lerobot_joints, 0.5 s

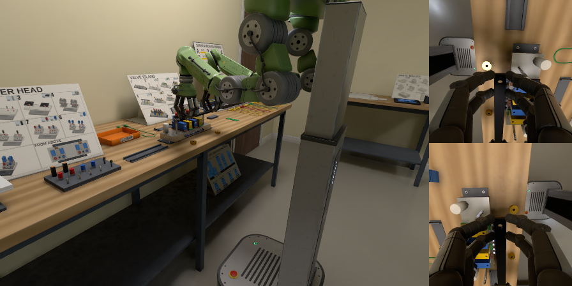R joints -14 -27 96 46 115 154 -52, 458 -106 125, 0 1 -100, -100 -1 0, 16, tips 18 -17 145, 18 16 145, -18 16 145, -18 -17 145. L joints -14 -27 96 45 116 153 -50, 458 104 126, 0 0 -100, 100 1 0, 16, tips 18 15 146, 18 -17 146, -18 -17 145, -18 15 145. Torso joints 722. Base. Camera -243 961 397, 50 -80 -34, -84 -55 4
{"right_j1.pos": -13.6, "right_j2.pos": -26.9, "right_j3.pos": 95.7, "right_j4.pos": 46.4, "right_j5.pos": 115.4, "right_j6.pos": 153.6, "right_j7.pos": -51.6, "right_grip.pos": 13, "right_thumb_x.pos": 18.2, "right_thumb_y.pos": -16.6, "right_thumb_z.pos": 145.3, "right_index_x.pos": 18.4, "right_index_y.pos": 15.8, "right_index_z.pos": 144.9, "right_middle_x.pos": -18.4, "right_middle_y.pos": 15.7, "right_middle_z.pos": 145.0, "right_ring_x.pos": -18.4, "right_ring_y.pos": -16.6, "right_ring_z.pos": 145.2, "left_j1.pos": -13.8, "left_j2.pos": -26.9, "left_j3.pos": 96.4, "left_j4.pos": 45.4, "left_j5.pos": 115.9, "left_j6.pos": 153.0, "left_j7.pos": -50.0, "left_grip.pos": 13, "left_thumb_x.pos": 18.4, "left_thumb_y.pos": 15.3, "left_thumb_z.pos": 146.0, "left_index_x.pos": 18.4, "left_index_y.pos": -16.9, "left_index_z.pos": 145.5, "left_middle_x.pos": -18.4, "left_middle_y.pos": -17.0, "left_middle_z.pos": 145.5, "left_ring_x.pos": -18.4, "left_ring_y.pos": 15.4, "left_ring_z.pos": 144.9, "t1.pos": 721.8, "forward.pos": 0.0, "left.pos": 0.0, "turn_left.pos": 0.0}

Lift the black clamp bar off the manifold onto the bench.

{"right_j1.pos": -15.0, "right_j2.pos": -34.0, "right_j3.pos": 79.4, "right_j4.pos": 67.0, "right_j5.pos": 120.6, "right_j6.pos": 147.4, "right_j7.pos": -45.0, "right_grip.pos": 1, "right_thumb_x.pos": 18.3, "right_thumb_y.pos": -3.4, "right_thumb_z.pos": 139.2, "right_index_x.pos": 18.4, "right_index_y.pos": -4.8, "right_index_z.pos": 135.5, "right_middle_x.pos": -18.4, "right_middle_y.pos": -5.1, "right_middle_z.pos": 135.5, "right_ring_x.pos": -18.4, "right_ring_y.pos": 4.7, "right_ring_z.pos": 135.7, "left_j1.pos": -15.5, "left_j2.pos": -38.4, "left_j3.pos": 88.3, "left_j4.pos": 58.9, "left_j5.pos": 126.2, "left_j6.pos": 140.1, "left_j7.pos": -38.0, "left_grip.pos": 1, "left_thumb_x.pos": 18.4, "left_thumb_y.pos": -0.5, "left_thumb_z.pos": 139.0, "left_index_x.pos": 18.4, "left_index_y.pos": 4.1, "left_index_z.pos": 136.2, "left_middle_x.pos": -18.4, "left_middle_y.pos": 3.8, "left_middle_z.pos": 136.7, "left_ring_x.pos": -18.4, "left_ring_y.pos": -3.6, "left_ring_z.pos": 136.4, "t1.pos": 724.1, "forward.pos": 0.0, "left.pos": 0.1, "turn_left.pos": 0.0}
